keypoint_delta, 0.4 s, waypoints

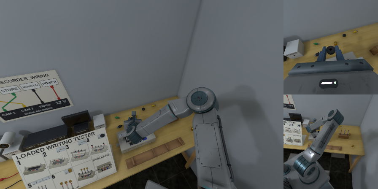R -66 641 519, -13 49 86, 99 1 14, 29. Base. Camera 1570, 0 63 78, 100 0 0

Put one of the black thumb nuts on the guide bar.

R452511430498503492440502490 B500500500
